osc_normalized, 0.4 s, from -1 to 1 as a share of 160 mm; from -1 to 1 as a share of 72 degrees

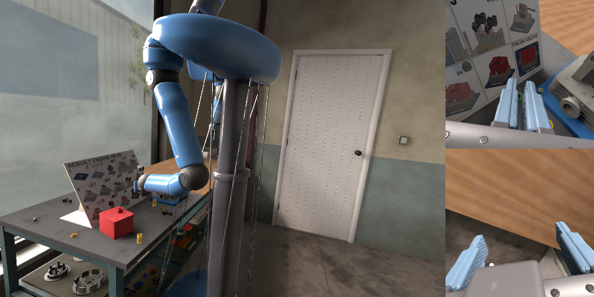R 468 -707 305, 4 -5 -100, 76 -64 6, 94. L 339 115 99, 74 -48 -46, -54 -84 2, 11. Base. Camera -549 799 527, 51 -84 -17, -84 -53 8

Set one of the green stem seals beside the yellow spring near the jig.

[0.000, 0.000, 0.000, 0.000, 0.000, 0.000, -1.00, -0.001, -0.004, -0.328, 0.004, -0.007, 0.000, 0.99, 0.000, 0.000, 0.000]
